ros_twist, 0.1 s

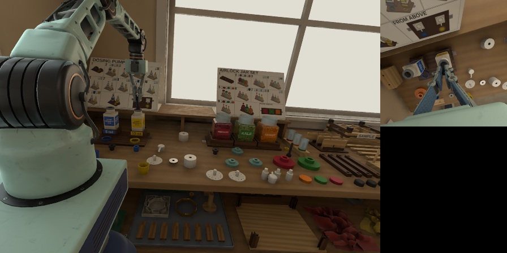R 680 15 1079, -1 -1 -100, 0 -100 1, 8. Base. Camera -255 -218 1289, 94 -4 -35, -2 -100 8

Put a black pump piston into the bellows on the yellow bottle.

twist: {linear: {x: 0.000, y: 0.000, z: -0.023}, angular: {x: 0.00, y: 0.00, z: 0.00}}
gripper: {position: 0.000}
cmd_vel: {linear: {x: 0.000, y: 0.000}, angular: {z: 0.00}}
